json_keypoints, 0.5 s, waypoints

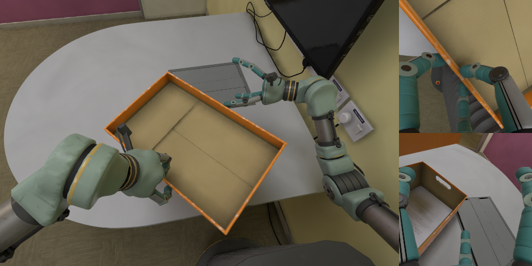R 670 -21 284, 48 84 -24, 86 -51 -9, 142, tips 0 -82 147, 71 41 147, -71 41 147. L 413 230 306, 26 -31 -92, 59 -70 40, 34, tips 0 -2 139, 30 -22 146, -30 -22 146. Camera 241 175 761, 50 -10 -86, -18 -98 0
{"right": {"points": [612.9, -122.6, 313.5, 600.6, 20.0, 291.3, 739.5, -62.4, 277.2], "thumb": [0.0, -81.9, 146.6], "index": [70.7, 40.8, 146.7], "middle": [-70.8, 40.9, 146.7]}, "left": {"points": [382.6, 266.9, 415.8, 429.3, 210.7, 316.8, 397.3, 248.9, 295.0], "thumb": [0.0, -1.6, 138.9], "index": [29.7, -22.4, 146.2], "middle": [-29.8, -21.7, 146.4]}}

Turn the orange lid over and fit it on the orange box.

{"right": {"points": [588.0, -111.7, 335.8, 575.7, 30.9, 313.7, 714.6, -51.5, 299.5], "thumb": [0.0, -81.8, 146.7], "index": [70.7, 40.8, 146.8], "middle": [-70.7, 40.8, 146.8]}, "left": {"points": [382.9, 267.5, 415.9, 430.3, 210.4, 317.6, 397.5, 249.6, 294.9], "thumb": [0.0, -9.5, 132.3], "index": [29.7, -16.2, 146.2], "middle": [-29.6, -16.0, 146.4]}}
